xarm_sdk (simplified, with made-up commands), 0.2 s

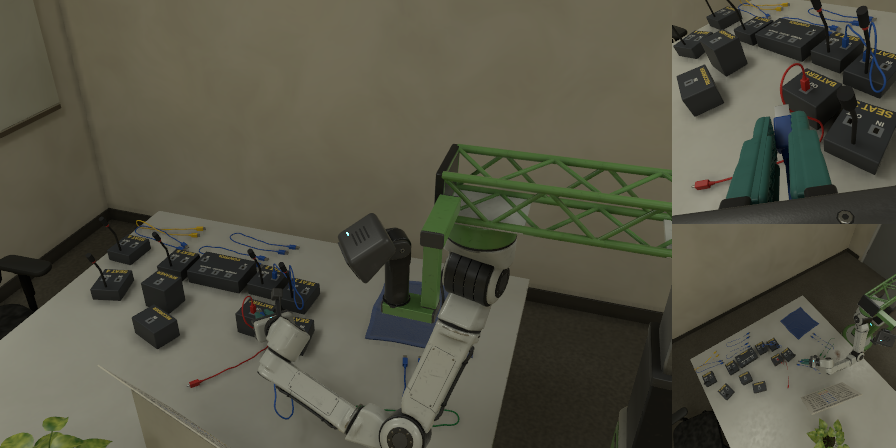R 868 -46 245, 66 -65 -37, -70 -71 0, 14. Base. Camera 183 1110 1314, 32 -79 -51, -93 -36 -3
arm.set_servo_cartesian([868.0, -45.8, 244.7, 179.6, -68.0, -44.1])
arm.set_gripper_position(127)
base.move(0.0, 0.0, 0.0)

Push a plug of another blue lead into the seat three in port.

arm.set_servo_cartesian([867.1, -47.2, 316.5, 179.3, -74.0, -54.0])
arm.set_gripper_position(0)
base.move(0.0, 0.1, 0.0)
